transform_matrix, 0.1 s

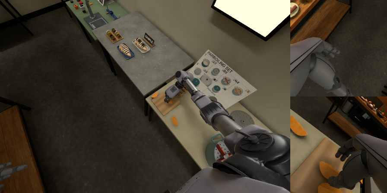R 391 -408 64, 0 5 -100, -4 100 5, 49, tips 15 15 125, 23 79 125, 5 79 125, -11 40 66, -27 38 59. L 426 385 446, 3 -51 -86, -47 -77 44, 96, tips 15 12 123, 26 -105 124, 5 -106 125, -16 -106 122, -40 -102 103. Base. Head -35 66. Camera 209 -34 933, 33 -23 -91, -57 -82 0
right matrix: -0.999 -0.042 -0.001 0.391 -0.042 0.998 0.054 -0.408 -0.002 0.054 -0.999 0.064; gripper: 0.049; thumb: 0.015 0.015 0.125; index: 0.023 0.079 0.125; middle: 0.005 0.079 0.125; ring: -0.011 0.040 0.066; little: -0.027 0.038 0.059
left matrix: 0.883 -0.468 0.032 0.426 -0.388 -0.767 -0.512 0.385 0.264 0.440 -0.858 0.446; gripper: 0.096; thumb: 0.015 0.012 0.123; index: 0.026 -0.105 0.124; middle: 0.005 -0.106 0.125; ring: -0.016 -0.106 0.122; little: -0.040 -0.102 0.103
base: 0.000 0.000 0.000
head: -0.612 1.152

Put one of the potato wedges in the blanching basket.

right matrix: -0.999 -0.052 -0.002 0.391 -0.052 0.995 0.087 -0.408 -0.003 0.087 -0.996 0.059; gripper: 0.050; index: 0.024 0.080 0.125
